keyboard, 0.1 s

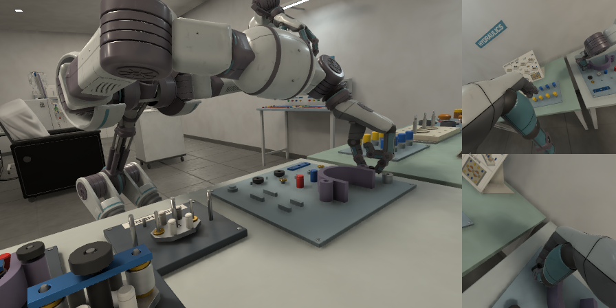R 332 207 655, 1 100 0, 79 0 -62, 3, tips 21 41 153, 24 75 155, 9 54 93. L 248 -106 1103, 0 100 0, -83 0 55, 119, tips 22 14 152, 30 -130 154, 6 -130 154. Camera 241, -2 23 97, 100 7 0

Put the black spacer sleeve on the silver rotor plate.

R> x2 thumb 0 4 -1 index 0 -3 -1 middle 0 0 -1
